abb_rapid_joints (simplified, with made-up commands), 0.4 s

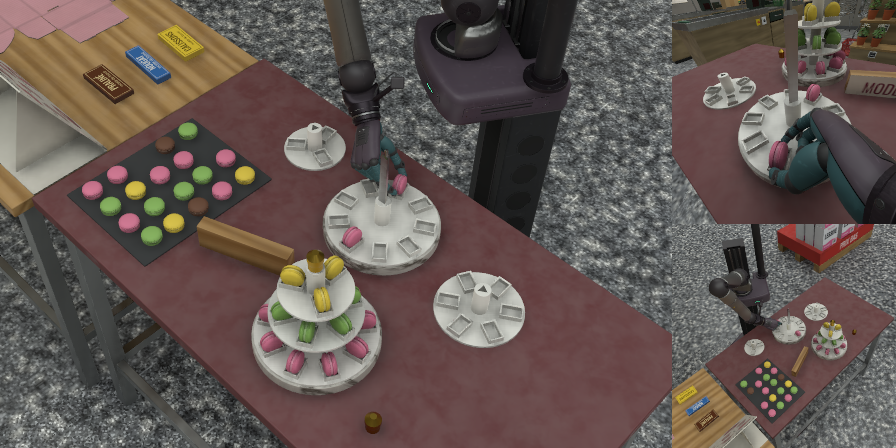R joints 21 59 23 134 -90 -32 42, 247 196 56, -51 40 -76, 61 79 0, 25, tips 14 19 124, 15 73 126, 6 45 63, -10 42 56, -22 42 51. Torso joints 753. Base. Camera 665 1454 1439, -15 -64 -75, -98 22 1
MoveAbsJ [20.7,59.0,22.8,134.1,-89.6,-32.2,41.6], v10, fine, tool0;
g_MoveTo 24.7;
Set_thumb [14.2,19.2,124.1];
Set_index [14.8,73.0,125.5];
Set_middle [6.3,44.8,62.9];
Set_ring [-9.8,42.1,55.9];
Set_little [-21.9,41.7,50.8];
Set_torso [752.6];
Set_base [0.0,0.0,0.0];

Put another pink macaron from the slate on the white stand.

MoveAbsJ [21.1,53.5,21.0,132.3,-99.7,-35.5,53.7], v60, fine, tool0;
g_MoveTo 32.7;
Set_thumb [14.2,14.7,124.1];
Set_index [14.8,79.4,125.5];
Set_middle [6.3,44.6,69.2];
Set_ring [-9.7,40.9,61.6];
Set_little [-20.9,39.0,54.9];
Set_base [0.1,-0.1,0.0];
